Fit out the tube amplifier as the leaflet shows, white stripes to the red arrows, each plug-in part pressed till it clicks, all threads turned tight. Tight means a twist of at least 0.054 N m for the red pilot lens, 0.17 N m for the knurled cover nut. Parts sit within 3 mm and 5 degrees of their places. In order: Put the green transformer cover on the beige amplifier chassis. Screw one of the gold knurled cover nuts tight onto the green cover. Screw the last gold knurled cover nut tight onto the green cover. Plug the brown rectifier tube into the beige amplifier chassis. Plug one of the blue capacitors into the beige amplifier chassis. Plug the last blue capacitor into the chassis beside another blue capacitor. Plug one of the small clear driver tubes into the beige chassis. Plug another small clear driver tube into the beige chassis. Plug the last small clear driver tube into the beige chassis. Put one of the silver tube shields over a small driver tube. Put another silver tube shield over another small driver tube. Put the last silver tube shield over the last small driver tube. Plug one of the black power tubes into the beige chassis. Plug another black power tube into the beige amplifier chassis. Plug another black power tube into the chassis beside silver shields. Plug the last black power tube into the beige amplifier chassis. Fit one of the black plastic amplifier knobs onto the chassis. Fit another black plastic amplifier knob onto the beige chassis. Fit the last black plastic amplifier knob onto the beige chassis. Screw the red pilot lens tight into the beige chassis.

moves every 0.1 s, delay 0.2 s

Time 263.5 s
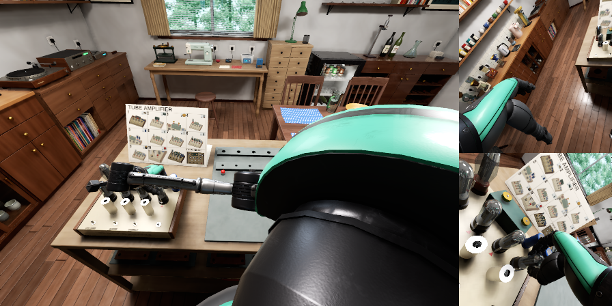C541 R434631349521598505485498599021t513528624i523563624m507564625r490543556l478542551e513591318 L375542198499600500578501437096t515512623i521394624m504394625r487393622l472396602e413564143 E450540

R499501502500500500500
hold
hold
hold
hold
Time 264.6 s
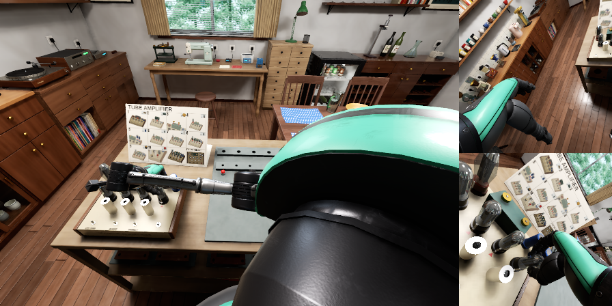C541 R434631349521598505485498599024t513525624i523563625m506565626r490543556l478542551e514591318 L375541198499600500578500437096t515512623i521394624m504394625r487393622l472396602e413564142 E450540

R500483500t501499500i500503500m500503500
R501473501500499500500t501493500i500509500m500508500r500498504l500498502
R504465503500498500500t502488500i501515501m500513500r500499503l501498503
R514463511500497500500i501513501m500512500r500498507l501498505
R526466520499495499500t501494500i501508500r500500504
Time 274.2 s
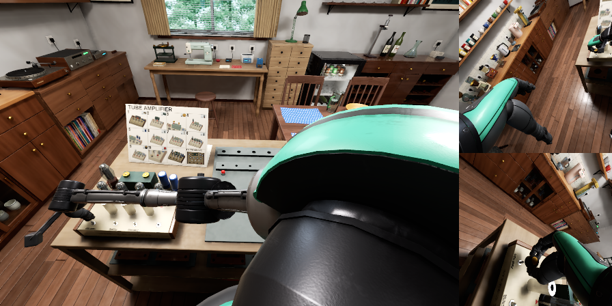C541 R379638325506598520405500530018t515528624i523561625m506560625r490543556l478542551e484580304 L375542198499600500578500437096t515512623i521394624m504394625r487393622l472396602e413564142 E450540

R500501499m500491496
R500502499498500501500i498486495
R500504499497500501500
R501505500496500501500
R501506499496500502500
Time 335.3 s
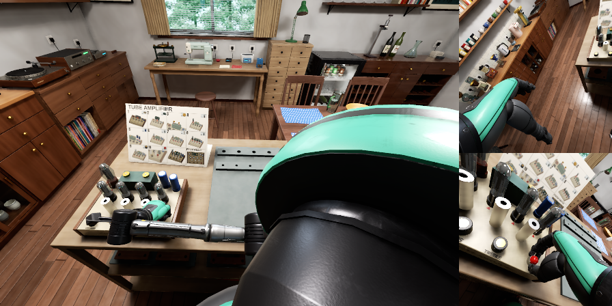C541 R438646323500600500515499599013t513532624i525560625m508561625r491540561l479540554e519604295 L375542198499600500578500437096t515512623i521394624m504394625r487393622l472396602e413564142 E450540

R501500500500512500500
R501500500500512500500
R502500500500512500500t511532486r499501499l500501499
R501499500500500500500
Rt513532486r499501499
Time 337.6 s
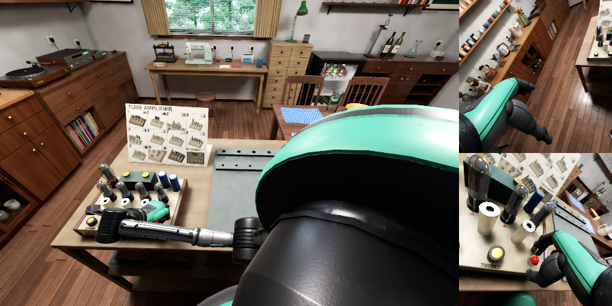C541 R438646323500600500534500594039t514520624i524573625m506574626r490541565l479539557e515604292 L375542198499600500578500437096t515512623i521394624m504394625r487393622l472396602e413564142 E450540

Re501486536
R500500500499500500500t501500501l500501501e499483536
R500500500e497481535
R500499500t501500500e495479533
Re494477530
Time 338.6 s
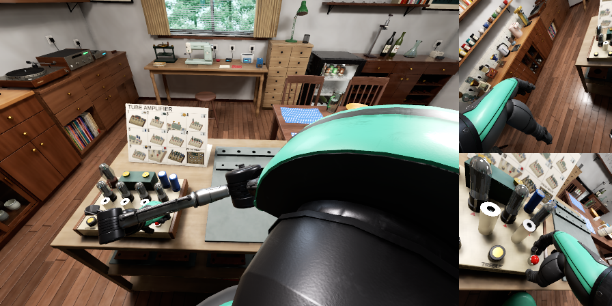C541 R438646323500600501534499594039t515520624i524573625m507574626r490541566l478539559e509583324 L375541198499600500578500437096t515512623i521394624m504394625r487393622l472396602e413564142 E450540

R499499499e485469515
R499499499499500500500e484469513
Re483468511
R500499499e481467507
R500499499499500500500e480466504
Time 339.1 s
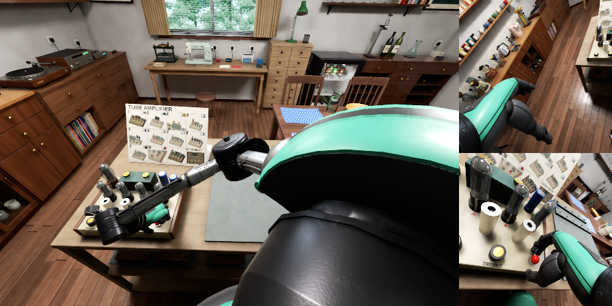C541 R438646323500600501534499594039t515520624i524573625m507574626r490541566l478539559e501567332 L375541198499600500578500437096t515512623i521394624m504394625r487393622l472396602e413564142 E450540

Re478465500
Re479467497
hold
R500498500e495492499
R500492500e499493501
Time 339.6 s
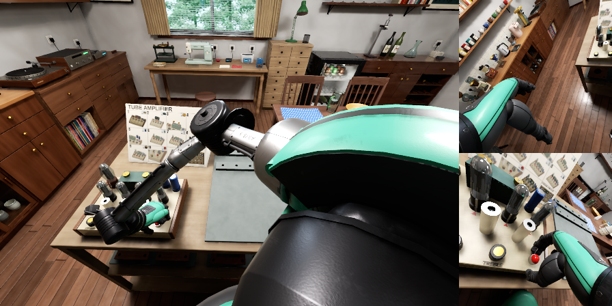C541 R438646324499600501534500594039t515520624i524573625m507574626r490541566l478539559e492551332 L375542198499600500578500437096t515512623i521394624m504394625r487393622l472396602e413564142 E450540

R500483500e502490504
R502474498e506485507
R505467496e507482508
R512460491e510478509
R520459484e514479510
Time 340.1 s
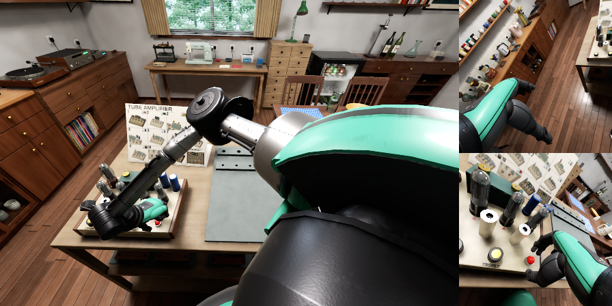C541 R439635323499600500534500594039t515520624i524573625m507574626r490541566l478539559e493544334 L375541198499600500578500437096t515512623i521394624m504394625r487393622l472396602e413564142 E450540

R526464479e513482508
R529473477
R525484480
R520493485
R512499491
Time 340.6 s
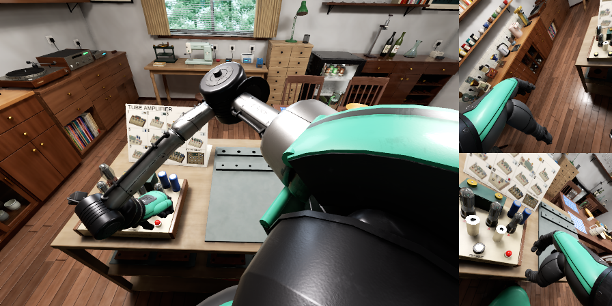C541 R451619314499600501534500594039t515520624i524573625m507574626r490541566l478539559e500536339 L375542198499600500578500437096t515512623i521394624m504394625r487393622l472396602e413564143 E450540

hold
hold
hold
hold
hold
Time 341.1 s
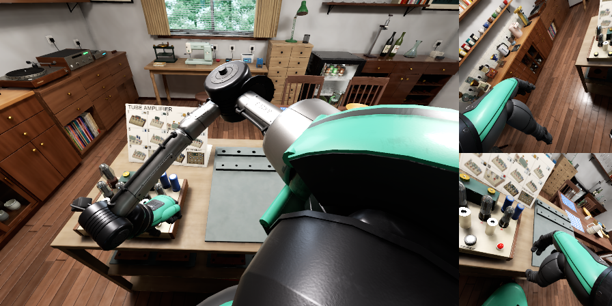C541 R455619310500600500534500594039t515520624i524573625m507574626r490541566l478539559e501536339 L375542198499600500578500437096t515512623i521394624m504394625r487393622l472396602e413564142 E450540

hold
hold
hold
hold
hold
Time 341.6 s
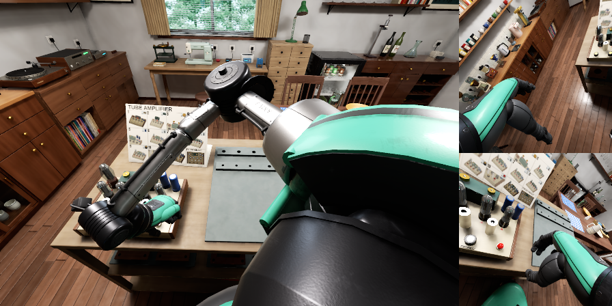C541 R455619310500600500534500594039t515520624i524573625m507574626r490541566l478539559e501536339 L375542198499600500578500437096t515512623i521394624m504394625r487393622l472396602e413564142 E450540

hold
hold
hold
hold
hold
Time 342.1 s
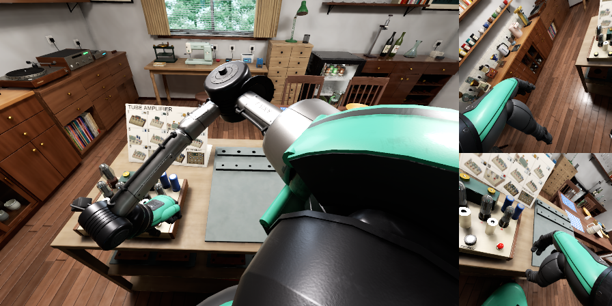C541 R455619310500600500534500594039t515520624i524573625m507574626r490541566l478539559e501536339 L375542198499600500578500437096t515512623i521394624m504394625r487393622l472396602e413564142 E450540

done
